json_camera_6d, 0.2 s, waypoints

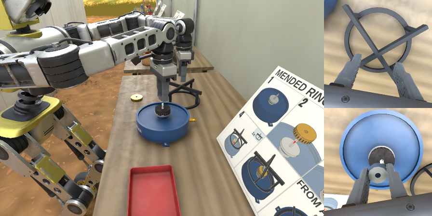R 3 -44 685, 1 86 52, -40 -47 79, 29. L 90 -143 889, 0 86 51, -9 -51 85, 56. Base. Camera 458, -1 -86 -51
{"right": {"position": [0.003, -0.044, 0.685], "rotation": [-0.916, 0.212, -0.342, -0.402, -0.471, 0.785], "gripper": 0.029}, "left": {"position": [0.090, -0.143, 0.889], "rotation": [-0.996, 0.051, -0.076, -0.091, -0.512, 0.854], "gripper": 0.056}, "base": [0.000, 0.000, 0.000]}

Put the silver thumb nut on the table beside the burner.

{"right": {"position": [0.011, 0.015, 0.627], "rotation": [-0.991, 0.074, -0.108, -0.131, -0.511, 0.849], "gripper": 0.001}, "left": {"position": [0.090, -0.143, 0.889], "rotation": [-0.996, 0.050, -0.075, -0.090, -0.514, 0.853], "gripper": 0.056}, "base": [0.000, 0.000, 0.000]}
